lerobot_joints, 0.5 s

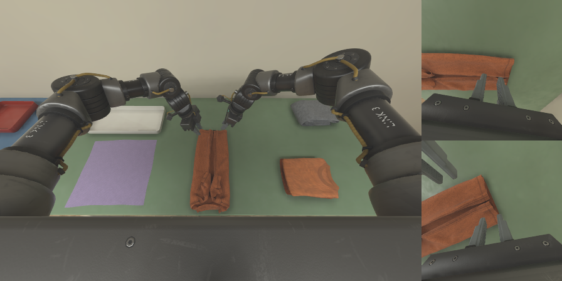R joints 88 12 -122 72 -39 12 -99, 609 -68 80, 7 33 -94, 97 -24 -1, 24. L joints 78 16 -97 75 -61 1 44, 569 59 91, -1 -33 -94, 97 -23 7, 24. Torso joints 813. Base. Head 0 57. Camera 120 0 695, 54 0 -84, 0 -100 0
{"right_j1.pos": 87.5, "right_j2.pos": 11.8, "right_j3.pos": -121.8, "right_j4.pos": 72.3, "right_j5.pos": -38.8, "right_j6.pos": 11.7, "right_j7.pos": -99.3, "right_grip.pos": 22, "left_j1.pos": 77.7, "left_j2.pos": 16.0, "left_j3.pos": -96.6, "left_j4.pos": 75.5, "left_j5.pos": -60.9, "left_j6.pos": 1.5, "left_j7.pos": 44.2, "left_grip.pos": 22, "t1.pos": 813.2, "forward.pos": 0.0, "left.pos": 0.0, "turn_left.pos": 0.0, "pan.pos": 0.0, "tilt.pos": 57.3}

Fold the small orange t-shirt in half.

{"right_j1.pos": 87.5, "right_j2.pos": 10.1, "right_j3.pos": -125.0, "right_j4.pos": 68.6, "right_j5.pos": -36.5, "right_j6.pos": 17.7, "right_j7.pos": -110.3, "right_grip.pos": 22, "left_j1.pos": 76.4, "left_j2.pos": 8.2, "left_j3.pos": -96.8, "left_j4.pos": 54.9, "left_j5.pos": -61.0, "left_j6.pos": 8.3, "left_j7.pos": 44.6, "left_grip.pos": 22, "t1.pos": 813.2, "forward.pos": 0.0, "left.pos": 0.0, "turn_left.pos": 0.0, "pan.pos": -0.2, "tilt.pos": 57.3}
